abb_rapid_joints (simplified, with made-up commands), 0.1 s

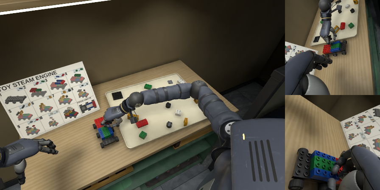R joints 65 57 -72 102 68 -43 11, 592 -202 58, 14 10 -99, 80 57 17, 2, tips 18 34 106, 18 59 108, 6 43 74, -10 41 65, -22 40 59. L joints 87 23 -53 56 101 -100 -57, 614 132 254, 0 0 -100, 8 100 0, 96, tips 15 12 123, 21 -106 124, 4 -106 125, -13 -107 122, -28 -104 102. Torso joints 634. Base. Camera 216 192 818, 32 -63 -71, -89 -46 2
T_ROB_R: MoveAbsJ [65.1,57.1,-71.8,102.3,68.1,-43.4,11.2], v10, fine, tool0;
T_ROB_R: g_MoveTo 2.0;
T_ROB_R: Set_thumb [17.7,34.3,106.0];
T_ROB_R: Set_index [18.2,59.5,108.2];
T_ROB_R: Set_middle [6.2,43.3,74.1];
T_ROB_R: Set_ring [-10.0,40.8,65.3];
T_ROB_R: Set_little [-21.7,39.7,58.9];
T_ROB_L: MoveAbsJ [87.3,23.2,-52.7,56.3,100.6,-100.2,-56.7], v10, fine, tool0;
T_ROB_L: g_MoveTo 96.0;
T_ROB_L: Set_thumb [15.1,12.0,123.1];
T_ROB_L: Set_index [21.1,-105.7,124.2];
T_ROB_L: Set_middle [4.0,-106.2,125.3];
T_ROB_L: Set_ring [-12.5,-106.9,121.5];
T_ROB_L: Set_little [-28.1,-104.4,102.2];
Set_torso [634.0];
Set_base [0.0,0.0,0.0];

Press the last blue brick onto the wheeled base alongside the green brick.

T_ROB_R: MoveAbsJ [65.0,56.9,-71.9,102.2,68.0,-43.5,11.2], v10, fine, tool0;
T_ROB_R: g_MoveTo 2.2;
T_ROB_R: Set_thumb [17.8,34.4,106.0];
T_ROB_R: Set_index [18.9,59.1,108.1];
T_ROB_R: Set_middle [6.2,43.4,74.4];
T_ROB_R: Set_ring [-10.0,39.8,66.2];
T_ROB_R: Set_little [-21.1,39.2,59.4];
T_ROB_L: MoveAbsJ [87.3,23.2,-52.7,56.2,100.6,-100.2,-56.8], v10, fine, tool0;
Set_base [0.1,0.0,0.0];
